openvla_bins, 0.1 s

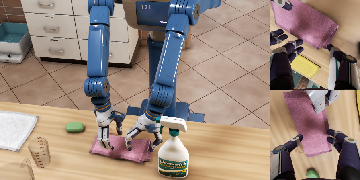R -78 184 1416, 22 83 52, -45 56 -69, 65, tips 0 -42 145, 12 41 147, -12 41 147. L 21 207 1376, -28 81 52, 96 17 24, 66, tips 0 43 146, 12 -41 147, -12 -40 147. Camera 1113, -5 -75 -66

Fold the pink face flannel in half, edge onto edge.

124 127 129 128 122 123 133 128 128 128 128 128 128 128 128 128 129 126 128 133 120 121 135 128 128 128 128 128 128 128 128 128
